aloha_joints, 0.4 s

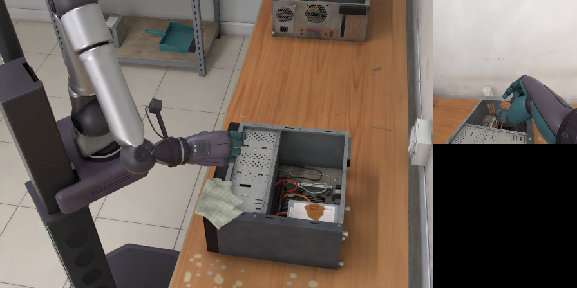R joints 79 9 -12 130 89 74 -87, 282 -296 365, 76 31 -57, 57 -74 36, 17, tips 15 24 124, 15 68 125, 6 43 74, -10 40 66, -22 39 60. Torso joints 692. Camera -205 -1105 1252, 35 63 -69, 84 -53 -7
[1.384, 0.151, -0.214, 2.265, 1.559, 1.292, -1.523, 0.17, 0.015, 0.024, 0.124, 0.015, 0.068, 0.125, 0.006, 0.043, 0.074, -0.010, 0.040, 0.066, -0.022, 0.039, 0.060, 0.692]

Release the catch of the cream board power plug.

[1.239, 0.192, -0.141, 2.136, 1.393, 1.040, -1.518, 0.07, 0.015, 0.027, 0.124, 0.015, 0.065, 0.125, 0.006, 0.043, 0.075, -0.010, 0.040, 0.065, -0.021, 0.040, 0.059, 0.692]
